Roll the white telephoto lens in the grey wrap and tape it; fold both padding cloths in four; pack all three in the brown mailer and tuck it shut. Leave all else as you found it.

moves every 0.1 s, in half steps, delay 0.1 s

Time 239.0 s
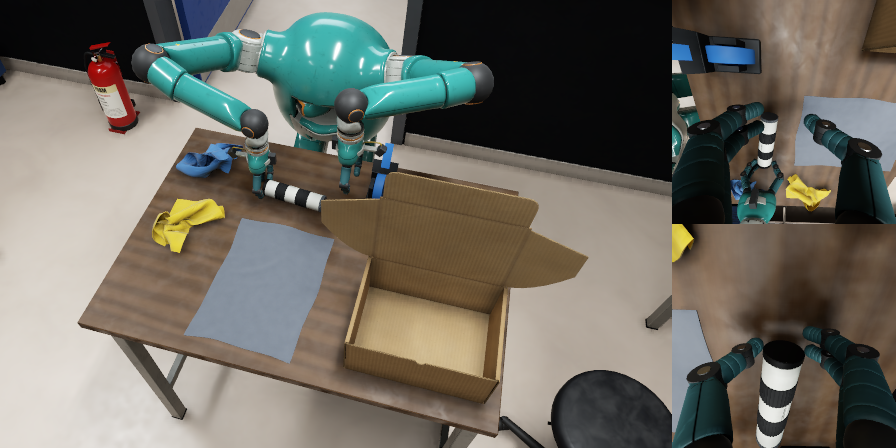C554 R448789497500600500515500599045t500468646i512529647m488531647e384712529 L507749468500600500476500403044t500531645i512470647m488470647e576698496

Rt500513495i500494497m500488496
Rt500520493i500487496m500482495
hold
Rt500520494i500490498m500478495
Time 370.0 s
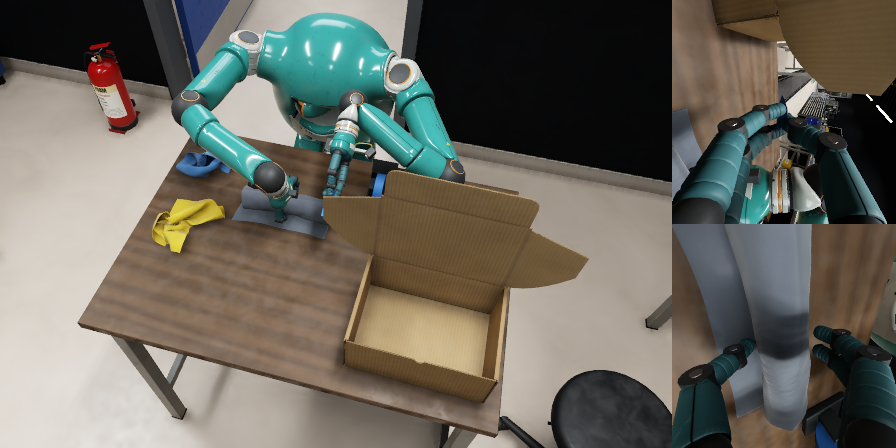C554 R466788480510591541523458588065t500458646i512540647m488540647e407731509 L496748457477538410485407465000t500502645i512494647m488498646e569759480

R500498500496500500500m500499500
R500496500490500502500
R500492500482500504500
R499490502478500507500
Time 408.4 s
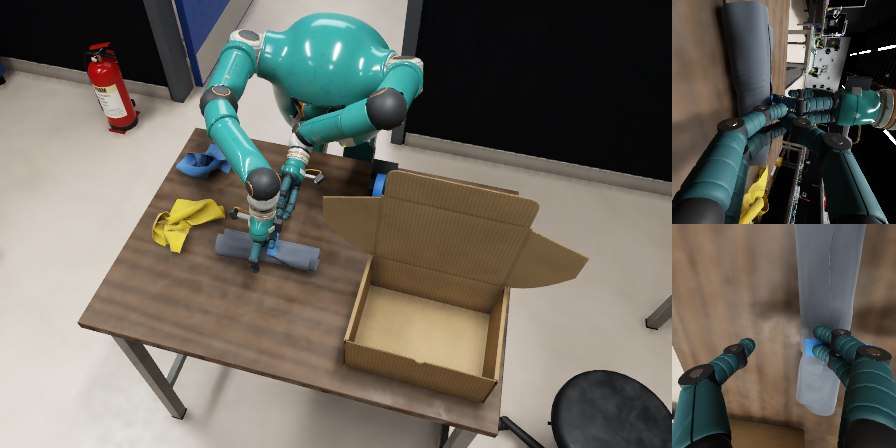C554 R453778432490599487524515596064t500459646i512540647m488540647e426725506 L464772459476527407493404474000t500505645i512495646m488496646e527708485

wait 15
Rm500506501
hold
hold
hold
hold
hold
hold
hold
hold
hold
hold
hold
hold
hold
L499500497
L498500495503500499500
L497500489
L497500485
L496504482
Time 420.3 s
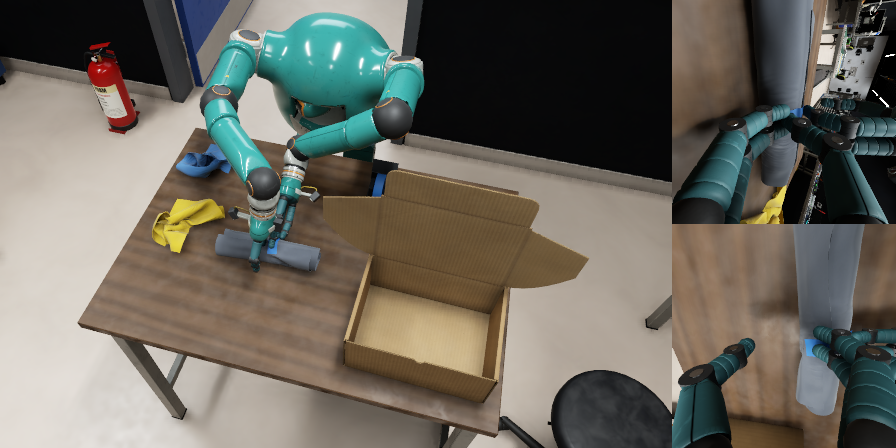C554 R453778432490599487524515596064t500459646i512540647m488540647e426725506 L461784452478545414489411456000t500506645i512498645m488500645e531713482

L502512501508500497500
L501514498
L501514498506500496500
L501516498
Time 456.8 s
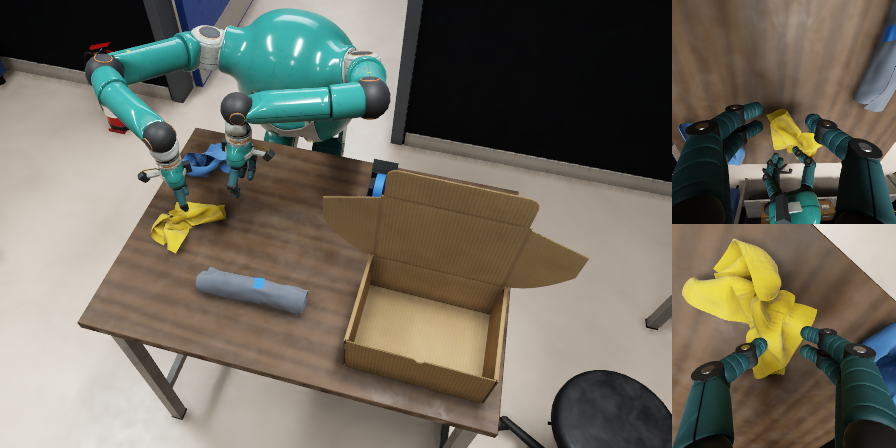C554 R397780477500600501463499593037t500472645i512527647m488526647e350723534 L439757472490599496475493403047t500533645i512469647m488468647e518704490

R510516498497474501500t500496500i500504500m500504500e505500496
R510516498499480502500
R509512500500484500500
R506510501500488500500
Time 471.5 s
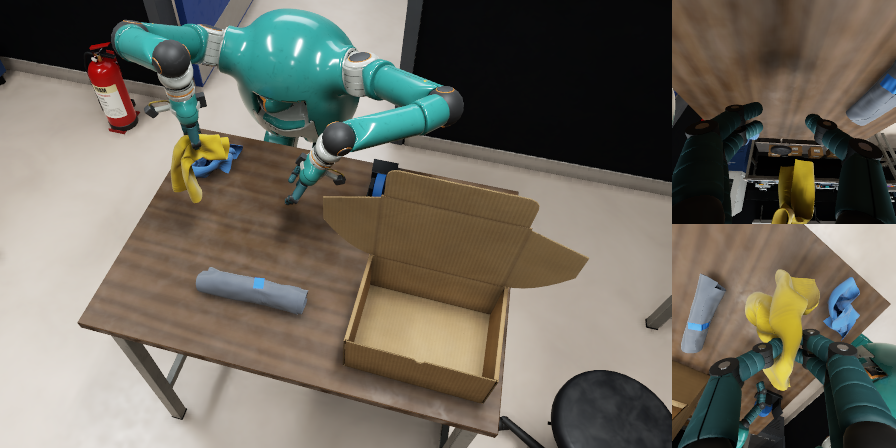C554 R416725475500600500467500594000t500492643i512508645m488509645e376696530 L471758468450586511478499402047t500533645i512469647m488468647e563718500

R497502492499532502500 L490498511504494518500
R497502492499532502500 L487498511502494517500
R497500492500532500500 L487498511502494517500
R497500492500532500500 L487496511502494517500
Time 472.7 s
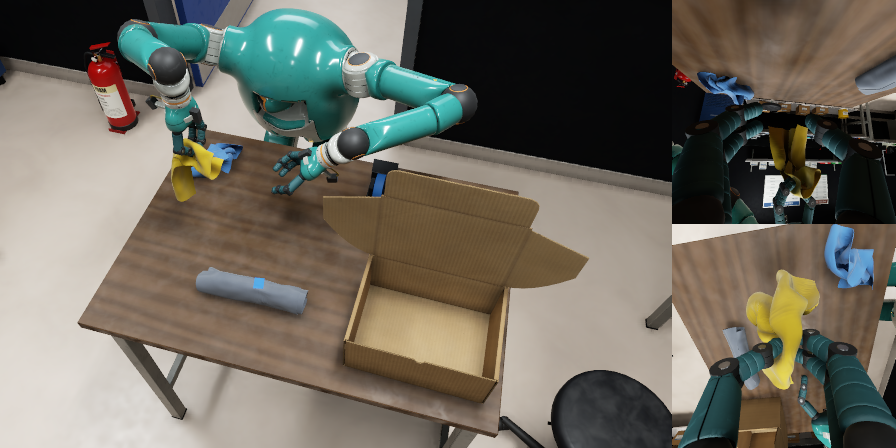C554 R415726470500600500534500594000t500492643i512508645m488509645e380695529 L463756474422562507491500400047t500533645i512469647m488468647e573723507

R498500490500532500500 L483498511501494516500
R500500491500532500500 L486498511501494516500
R499500493499532502500 L484498510501494516500
R497498492499530502500 L483498511500496513500t500499500i500501500m500501500
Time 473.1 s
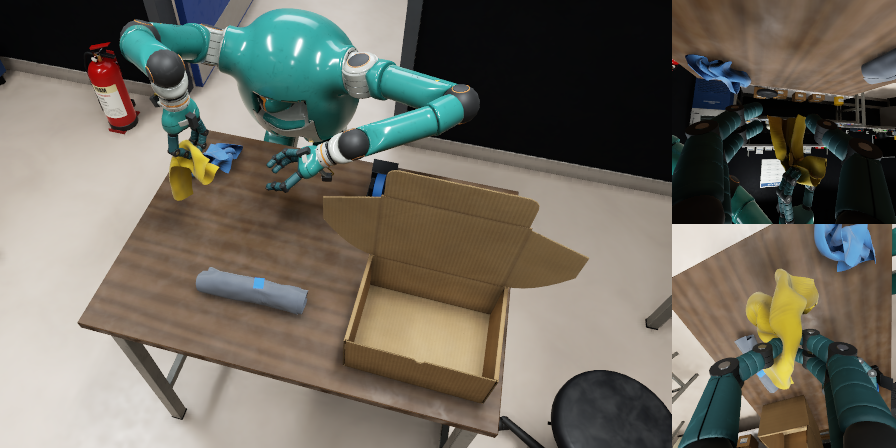C554 R415726468500600500556499583000t500492643i512508645m488509645e382695529 L459755476415552504495499400047t500533645i512469647m488468647e575724508

R497500492498532499500 L481498511500496513500
R497500492498532499500 L481498511501494516500
R498500490500532500500 L481498511501494516500
R500500491500532500500 L481498511499494515500t500499500m500501500
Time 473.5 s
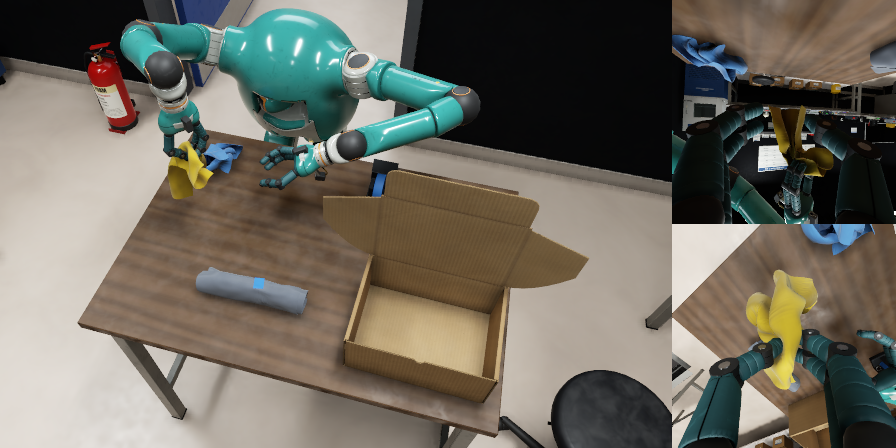C554 R414726466500600499574500568000t500492643i512508645m488509645e383695528 L455755478410543500499499400046t500532645i512469647m488469647e576726509

R500502491500530500500 L478498511499494515500
R497500492500532500500 L478498511501494516500
R497500492500532500500 L478498511501494516500
R497498492499530502500e513494500 L479498510499494515500
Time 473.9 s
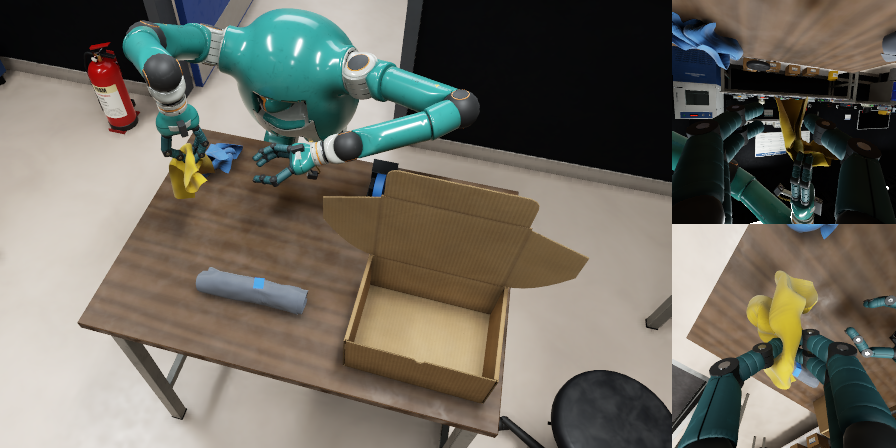C554 R414726464501600500588500548000t500492643i512508645m488509645e385695528 L451754480405532496504499400045t500531646i512469647m488470647e576728508

R499500493499528502500 L481498511500496513500
R499500493500526500500i500484492 L484498510501496512500
R498500495500520500500 L485498508500496509500
R500500496500516500500 L487500504501496507500
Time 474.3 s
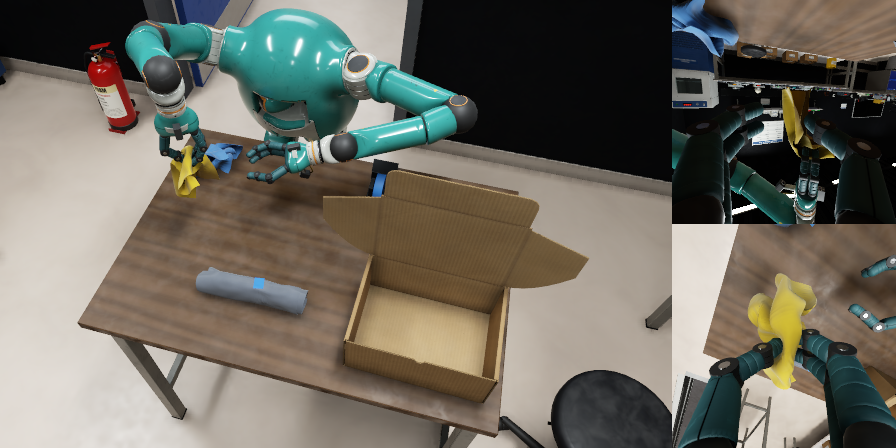C554 R414726462500600500596500526000t500492643i512508645m488509645e388694527 L446753483403521492508500400045t500531646i512469647m488470647e575730506

R499500497500512500500 L491498504501498507500
R501500498500510500500 L494500504
R501500498
hold
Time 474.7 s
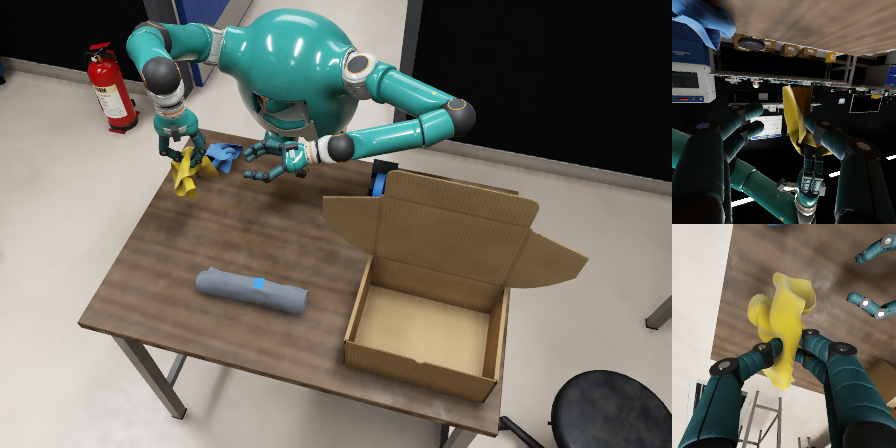C554 R414726462500600500598500518000t500492643i512508645m488509645e389695527 L444753483402518491509500400045t500531646i512469647m488470647e574732505

hold
hold
hold
hold
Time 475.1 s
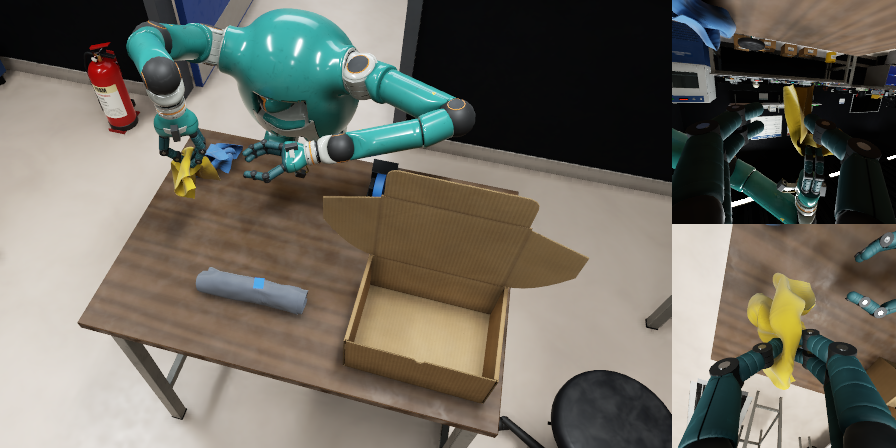C554 R414726462500600500598500518000t500492643i512508645m488509645e389695527 L444753483402518491509500400045t500531646i512469647m488470647e574732504

hold
hold
hold
hold
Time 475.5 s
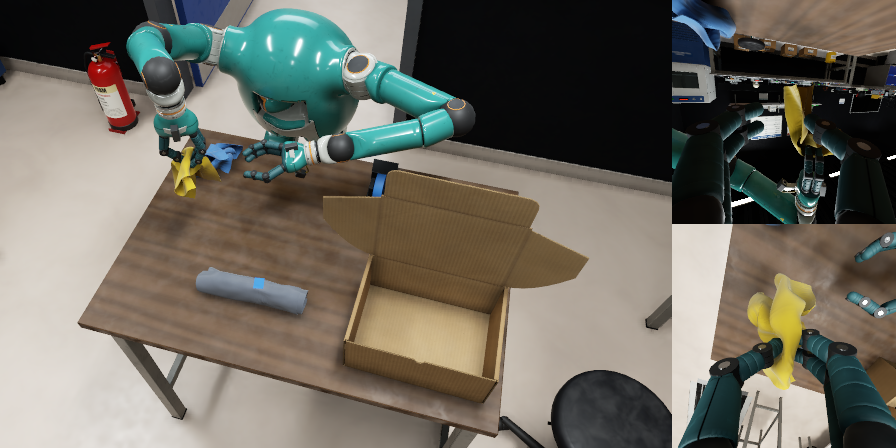C554 R414726462500600500598500518000t500492643i512508645m488509645e389695527 L444753483402518491509500400045t500531646i512469647m488470647e574732504

hold
hold
hold
hold
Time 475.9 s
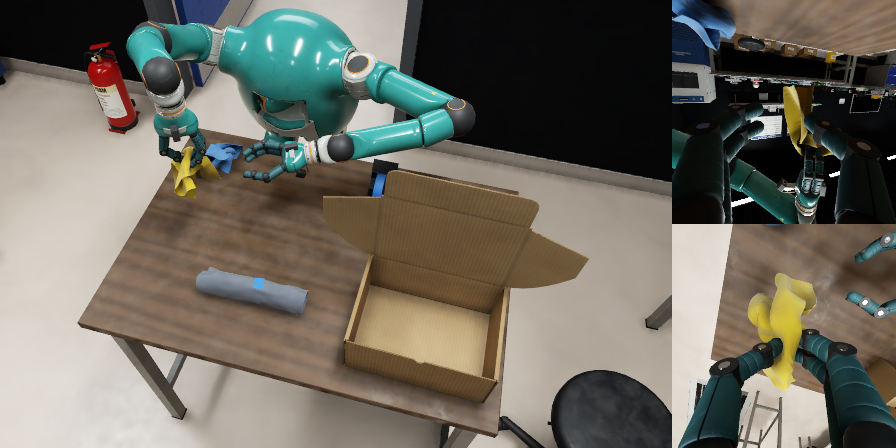C554 R414726462500600500598500518000t500492643i512508645m488509645e389695527 L444753483402518491509500400045t500531646i512469647m488470647e574732504

hold
hold
hold
hold
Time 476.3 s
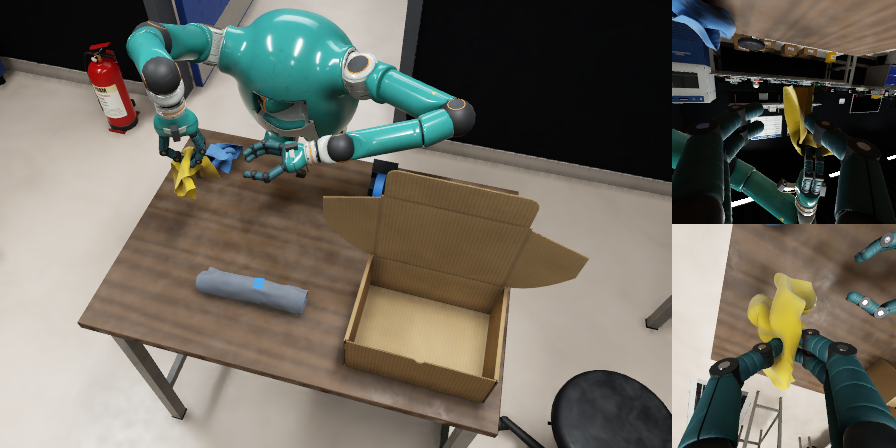C554 R414726462500600500598500518000t500492643i512508645m488509645e389695527 L444753483402518491509500400045t500531646i512469647m488470647e574732504

hold
hold
hold
hold
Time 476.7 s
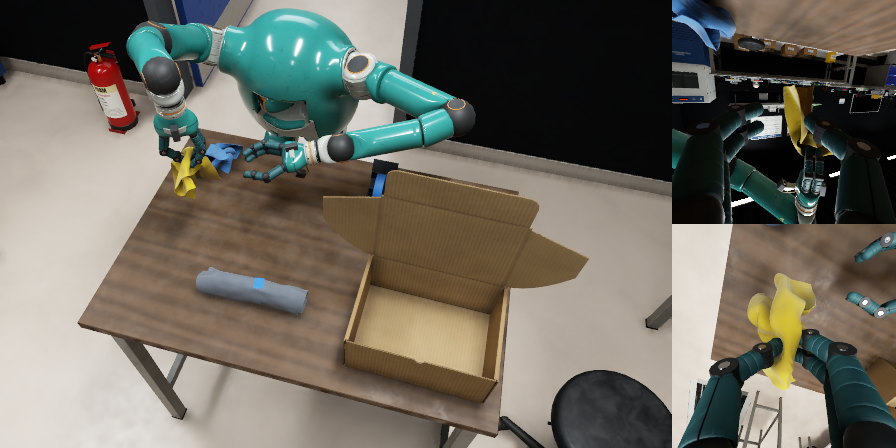C554 R414726462500600500598500518000t500492643i512508645m488509645e389695527 L444753483402518491509500400045t500531646i512469647m488470647e574732504

hold
L499500497502500501500
L496502495505500503500
L491504491507500504500
L488504489509500505500
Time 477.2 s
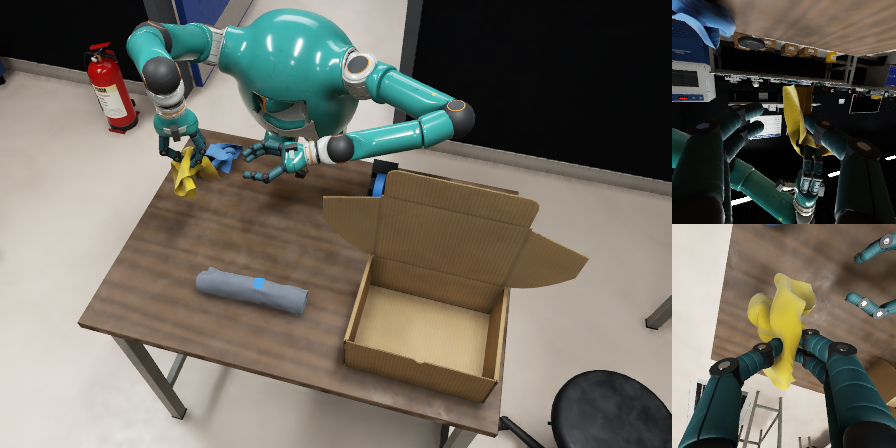C554 R414726462500600500598500518000t500492643i512508645m488509645e389695527 L444753483402517491509501400045t500531646i512469647m488470647e573733504

L481506488512502506500
L477508488515502506500
L472508488515502506500
L470506489515502506500t500499500m500501500
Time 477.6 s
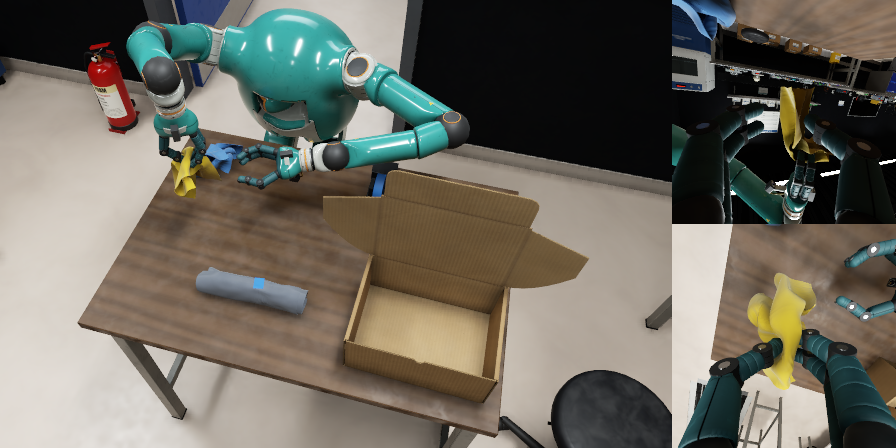C554 R414726462500600500598500518000t500492643i512508645m488509645e389695527 L441754481401514493508510401045t500531646i512469647m488470647e570739500

L469504491515502506500t500496499i500503499m500503499
L467504494513500505500t500497500i500503500m500503500
L462506496512502504500t500493499i500505499m500505499
L460504495510502503500t500499500i500502500m500502500
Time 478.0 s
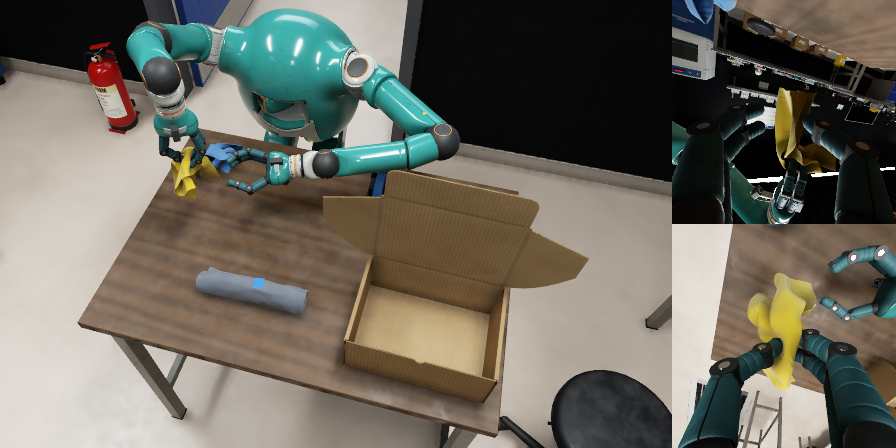C554 R414726462500600500598500518000t500492643i512508645m488509645e389695527 L434755478401511496506521402041t500529645i512471646m488471646e564744495

L462502496508502502500t500496500i500503500m500503500
L465502498508502502500t500494499i500504500m500505500
L473502500506500501500t500499500i500500501m500501500
L481502502504500500500t500503501m500499501
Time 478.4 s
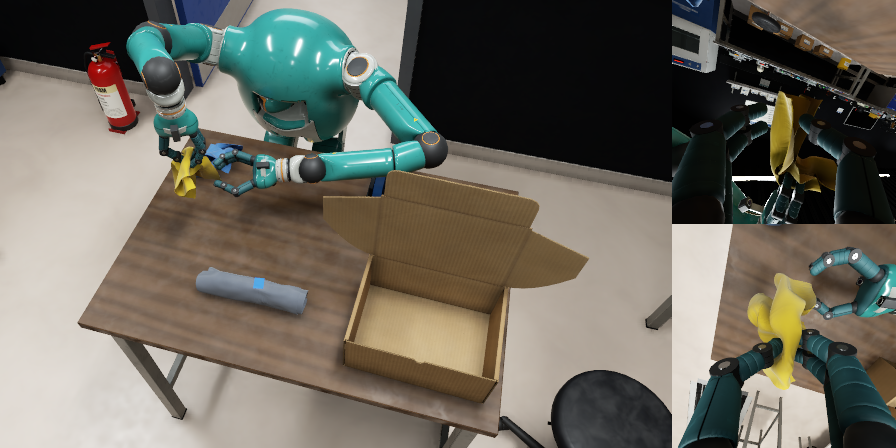C554 R414726462500600500598500518000t500492643i512508645m488509645e389695527 L425756477400509499504529404032t500524645i512475646m488475646e557747490

L490500502
L496500500m500498500
Lt500501500
hold
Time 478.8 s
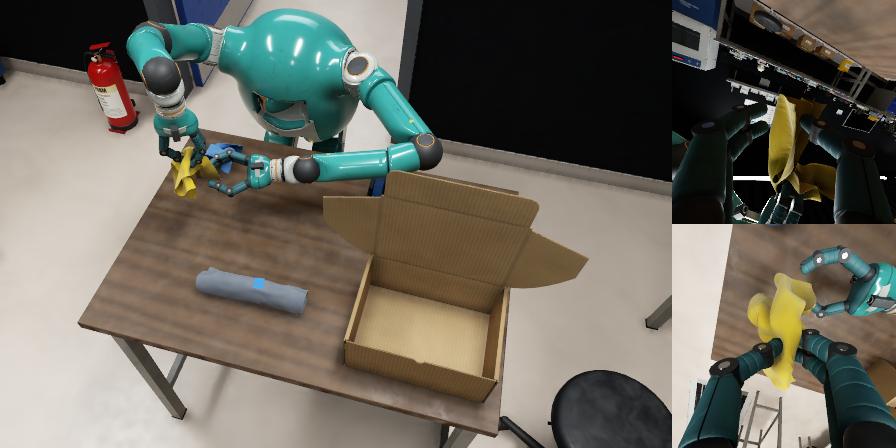C554 R414726462500600500598500518000t500492643i512508645m488509645e389695527 L422756478400509499503531405035t500526646i512474647m488475647e554746489

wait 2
Lt500495500i500506500m500504500
hold
Lt500495500m500504500
Lt500495500i500506500m500504500
Lt500495500i500506500m500504500
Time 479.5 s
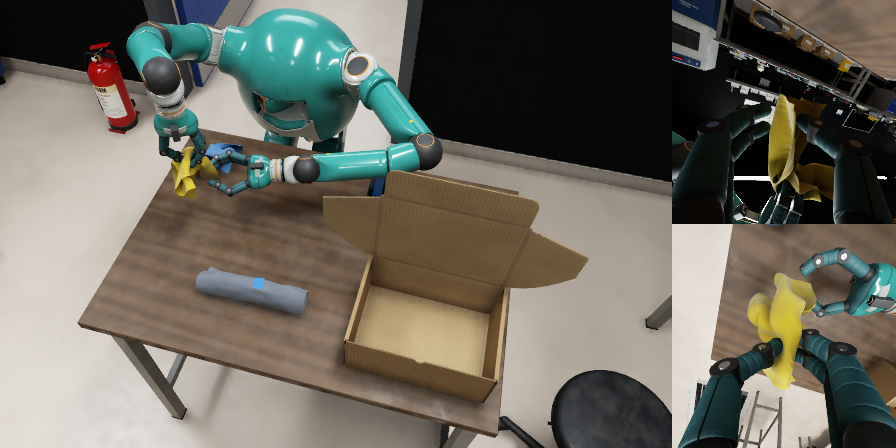C554 R414726462500600500598500518000t500492643i512508645m488509645e389695527 L422756478400509499504531405027t500522646i512479647m488477646e554746489

Lt500495500i500506500m500504500
Lt500495500i500506500m500504500
Lt500495500i500506500m500504500
Lt500495500i500506500m500504500
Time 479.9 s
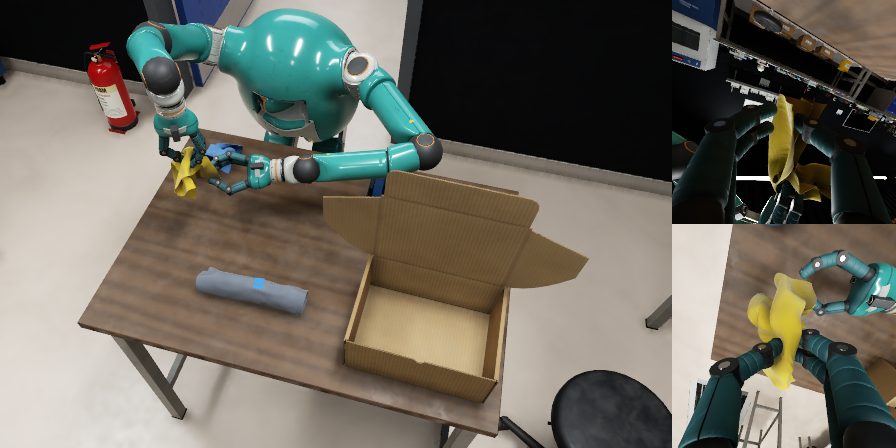C554 R414726462500600500598500518000t500492643i512508645m488509645e389695527 L422756478400509499504531405016t500517646i512485647m488482646e554746489

Lt500495500i500506500m500504500
Lt500495500i500506499m500504500
Lt500495500i500506499m500504500
Lt500495500i500506500m500504500
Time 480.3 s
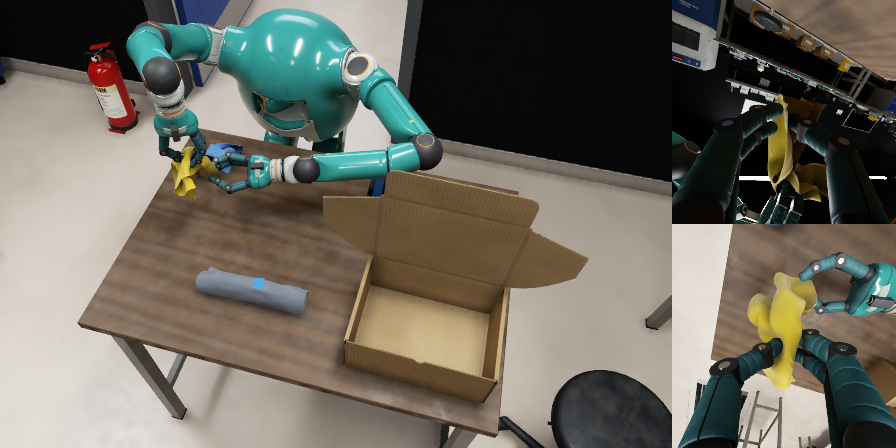C554 R414726462500600500598500518000t500492643i512508645m488509645e389695527 L422756478400509499504531405005t500511646i512492647m488486646e554746489

Lt500495500i500505500m500504500
Lt500494500i500505500m500505500
Lt500493499i500505499m500505500
Lt500496499m500505500
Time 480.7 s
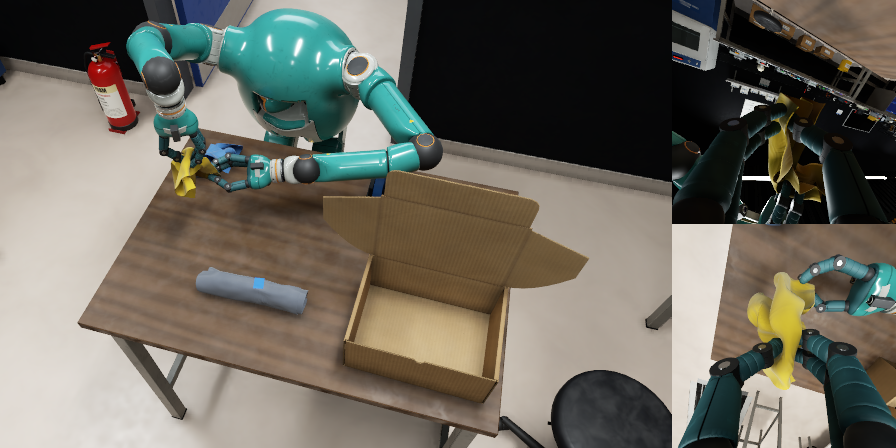C554 R414726462500600500598500518000t500492643i512508645m488509645e389695527 L422756478400509499504531405000t500507647i512495648m488490647e554746489

Lt500498498i500504498m500505500
Lm500506499
Lm500506499
Lt500492497i500507497m500504498
